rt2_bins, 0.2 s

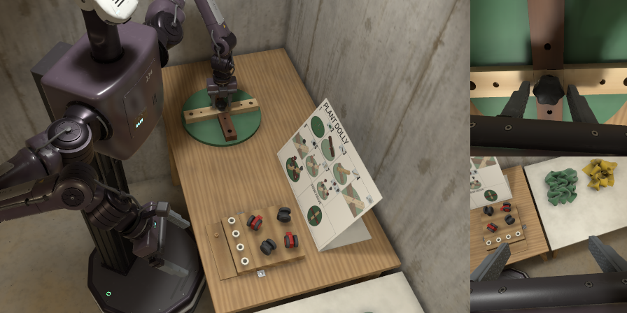R 390 -312 445, 60 24 -76, 40 -91 3, 110. L 160 469 74, 0 0 -100, 86 52 0, 51. Base. Camera 650 -731 1393, -21 58 -79, 93 37 3

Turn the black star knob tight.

0 128 128 128 128 128 128 0 128 128 128 128 128 218 136 128 128 128
